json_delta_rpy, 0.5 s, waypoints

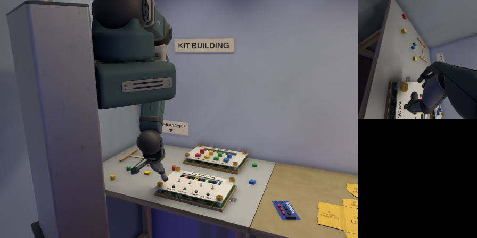R 300 233 65, 43 -8 -90, 27 96 4, 18, tips 17 24 106, 17 70 108, 7 43 74. Base. Camera -223 -601 550, 56 79 -26, 81 -59 -1

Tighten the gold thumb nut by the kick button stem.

{"arm": {"position": {"x": -10.7, "y": -5.1, "z": -25.9}, "rotation": {"roll": -3.2, "pitch": -3.4, "yaw": 6.1}, "thumb": {"thumb_x": 0.1, "thumb_y": 0.1, "thumb_z": 0.0}, "index": {"index_x": -0.1, "index_y": 0.5, "index_z": 0.0}, "middle": {"middle_x": 0.0, "middle_y": 0.4, "middle_z": -0.7}}}
